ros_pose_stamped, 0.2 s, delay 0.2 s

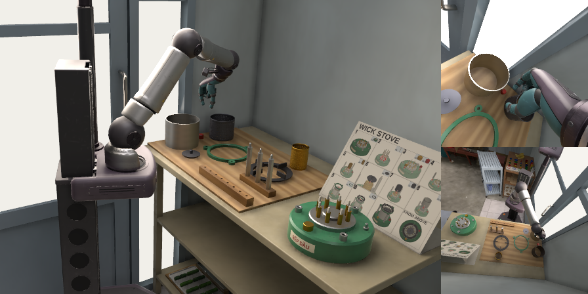R 412 436 200, 5 3 -100, -50 86 0, 23, tips 15 21 124, 15 73 126, 7 43 74, -9 40 66, -21 39 59. Base. Camera 6 -1458 776, 23 90 -37, 97 -22 6
pose: {position: {x: 0.4123, y: 0.4364, z: 0.1998}, orientation: {x: -0.261, y: 0.965, z: 0.006, w: 0.027}}
gripper: {position: 0.0225}
thumb: {thumb_x: 0.0150, thumb_y: 0.0207, thumb_z: 0.1245}
index: {index_x: 0.0148, index_y: 0.0732, index_z: 0.1257}
middle: {middle_x: 0.0066, middle_y: 0.0434, middle_z: 0.0742}
ring: {ring_x: -0.0094, ring_y: 0.0397, ring_z: 0.0656}
little: {little_x: -0.0214, little_y: 0.0387, little_z: 0.0593}
base: {forward: 0.0000, left: 0.0000, turn_left: 0.000}

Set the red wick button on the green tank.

pose: {position: {x: 0.3960, y: 0.5251, z: 0.1533}, orientation: {x: -0.384, y: 0.923, z: 0.014, w: 0.028}}
gripper: {position: 0.0222}
thumb: {thumb_x: 0.0148, thumb_y: 0.0201, thumb_z: 0.1248}
index: {index_x: 0.0146, index_y: 0.0733, index_z: 0.1257}
middle: {middle_x: 0.0066, middle_y: 0.0434, middle_z: 0.0743}
little: {little_x: -0.0212, little_y: 0.0391, little_z: 0.0586}
